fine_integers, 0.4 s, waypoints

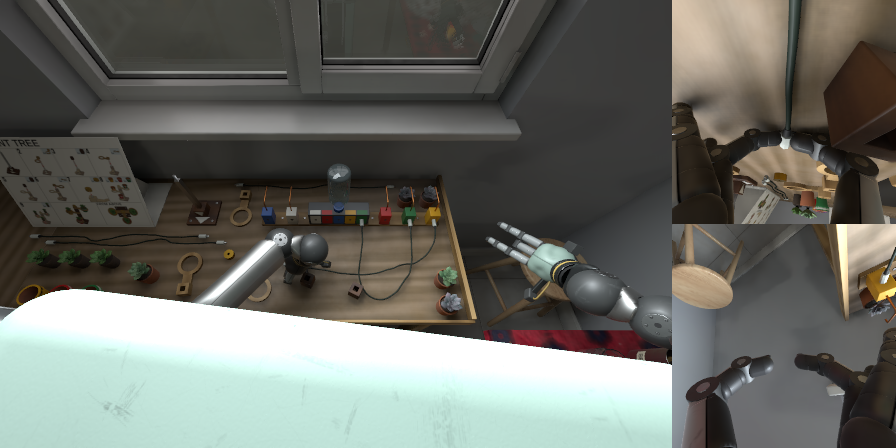R 442 -460 939, 68 -15 -72, 34 93 12, 21, tips 0 -20 129, 23 103 129, 0 19 131, -23 98 133. L 387 191 762, 12 42 -90, -99 7 -9, 7, tips 0 15 127, 23 -99 133, 0 -9 130, -23 -86 141. Base. Camera 116 5 1555, 48 6 -87, 12 -99 0
44192,-45973,93943,4642,23224,-226,2095,0,-2011,12859,2303,10262,12899,0,1853,13054,-2303,9778,13337,38715,19072,76225,-18842,19846,3243,678,0,1519,12726,2303,-9860,13280,0,-930,13037,-2303,-8601,14102,0,0,0

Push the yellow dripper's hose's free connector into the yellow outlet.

44237,-45956,93946,4637,23226,-234,2063,0,-2073,12859,2303,10241,12917,0,1893,13071,-2303,10241,12870,39437,18293,80015,-17925,20558,2714,0,0,125,11933,2303,-8725,14130,0,1299,11333,-2303,-7649,14535,-4,1,0
